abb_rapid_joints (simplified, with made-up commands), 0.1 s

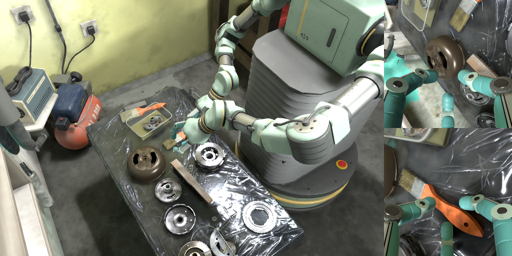R joints 14 36 -53 118 25 -91 -89, 438 -192 441, 62 -3 -78, -78 4 -62, 39, tips 0 -28 147, 25 12 146, -24 12 146. L joints 84 15 -113 94 58 -48 100, 569 -63 570, 45 -42 -79, -82 15 -55, 34, tips 0 25 147, 21 -12 147, -22 -13 146. Torso joints 100. Camera 832 530 1454, -30 -55 -78, -86 50 -3
T_ROB_R: MoveAbsJ [13.6,36.4,-53.3,118.3,25.4,-91.5,-88.9], v10, fine, tool0;
T_ROB_R: g_MoveTo 39.1;
T_ROB_R: Set_thumb [0.0,-28.4,146.9];
T_ROB_R: Set_index [24.6,12.3,145.7];
T_ROB_R: Set_middle [-23.9,12.2,145.9];
T_ROB_L: MoveAbsJ [83.6,15.0,-112.5,94.0,57.6,-47.5,100.3], v10, fine, tool0;
T_ROB_L: g_MoveTo 33.6;
T_ROB_L: Set_thumb [0.0,24.9,146.9];
T_ROB_L: Set_index [21.2,-12.2,146.9];
T_ROB_L: Set_middle [-21.7,-12.5,146.4];
Set_torso [99.5];

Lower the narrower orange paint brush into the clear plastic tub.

T_ROB_R: MoveAbsJ [13.6,36.4,-53.5,117.6,25.1,-90.8,-89.0], v30, fine, tool0;
T_ROB_R: g_MoveTo 36.1;
T_ROB_R: Set_thumb [0.0,-23.4,146.9];
T_ROB_R: Set_index [21.5,12.3,146.7];
T_ROB_R: Set_middle [-20.9,12.1,146.9];
T_ROB_L: MoveAbsJ [83.6,15.0,-112.5,93.9,57.7,-47.4,100.2], v10, fine, tool0;
T_ROB_L: Set_thumb [0.0,24.6,146.8];
T_ROB_L: Set_index [21.1,-12.6,146.9];
T_ROB_L: Set_middle [-21.4,-12.3,146.5];
